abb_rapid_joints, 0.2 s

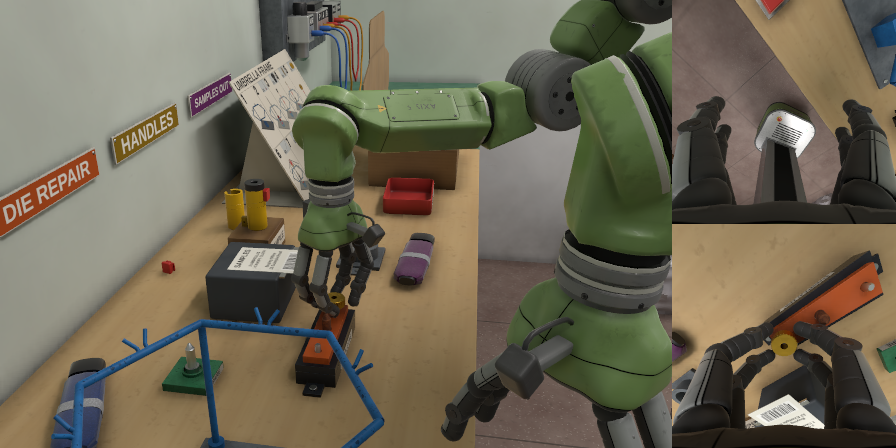R joints -2 -2 30 66 142 114 113, 490 -183 59, 0 -1 -100, 85 52 0, 22, tips 18 -19 147, 18 19 147, -18 19 147, -18 -19 147. L joints 18 -22 52 82 131 138 -132, 437 297 179, 9 -3 -100, 44 -89 7, 126, tips 18 74 147, 18 -74 147, -18 -74 147, -18 74 147. Torso joints 794. Base. Camera 647 602 522, -18 -90 -40, -98 21 -3
T_ROB_R: MoveAbsJ [-2.2,-2.3,29.9,65.7,142.0,114.1,113.1], vmax, fine, tool0;
T_ROB_R: g_MoveTo 21.7;
T_ROB_R: Set_thumb [18.2,-19.0,147.2];
T_ROB_R: Set_index [18.4,18.7,146.9];
T_ROB_R: Set_middle [-18.4,19.1,146.6];
T_ROB_R: Set_ring [-18.4,-19.2,146.8];
T_ROB_L: MoveAbsJ [17.8,-22.0,52.0,82.4,131.4,137.5,-132.2], vmax, fine, tool0;
T_ROB_L: g_MoveTo 126.1;
T_ROB_L: Set_thumb [18.4,74.0,146.6];
T_ROB_L: Set_index [18.4,-74.1,146.5];
T_ROB_L: Set_middle [-18.4,-74.1,146.5];
T_ROB_L: Set_ring [-18.4,74.1,146.5];
Set_torso [794.2];
Set_base [0.0,0.0,0.0];

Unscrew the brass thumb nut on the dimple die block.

T_ROB_R: MoveAbsJ [-2.1,-1.3,27.6,67.3,141.5,115.0,135.8], vmax, fine, tool0;
T_ROB_R: g_MoveTo 21.6;
T_ROB_R: Set_index [18.4,19.2,147.0];
T_ROB_R: Set_middle [-18.4,19.6,146.8];
T_ROB_R: Set_ring [-18.4,-19.1,146.9];
